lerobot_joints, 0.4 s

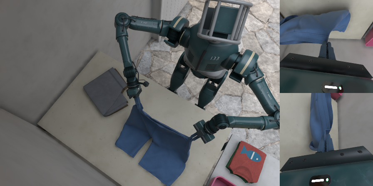R joints 118 59 -125 112 -74 24 -75, 523 -162 276, 49 60 -63, 68 19 71, 3. L joints 82 60 -77 117 -109 61 -145, 519 179 272, 56 -34 -76, 45 89 -7, 3. Torso joints 436. Base. Camera 841 119 1498, -30 -25 -92, -57 82 -4
{"right_j1.pos": 117.5, "right_j2.pos": 59.3, "right_j3.pos": -125.0, "right_j4.pos": 111.8, "right_j5.pos": -73.9, "right_j6.pos": 24.2, "right_j7.pos": -74.6, "right_grip.pos": 3, "left_j1.pos": 81.8, "left_j2.pos": 59.6, "left_j3.pos": -76.7, "left_j4.pos": 116.6, "left_j5.pos": -109.4, "left_j6.pos": 60.8, "left_j7.pos": -145.3, "left_grip.pos": 3, "t1.pos": 436.4, "forward.pos": 0.0, "left.pos": 0.0, "turn_left.pos": 0.0}

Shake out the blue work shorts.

{"right_j1.pos": 113.8, "right_j2.pos": 63.3, "right_j3.pos": -124.5, "right_j4.pos": 117.2, "right_j5.pos": -76.8, "right_j6.pos": 26.7, "right_j7.pos": -87.2, "right_grip.pos": 0, "left_j1.pos": 79.4, "left_j2.pos": 62.6, "left_j3.pos": -78.8, "left_j4.pos": 121.8, "left_j5.pos": -107.5, "left_j6.pos": 61.7, "left_j7.pos": -152.2, "left_grip.pos": 2, "t1.pos": 436.1, "forward.pos": 0.0, "left.pos": 0.0, "turn_left.pos": 0.0}
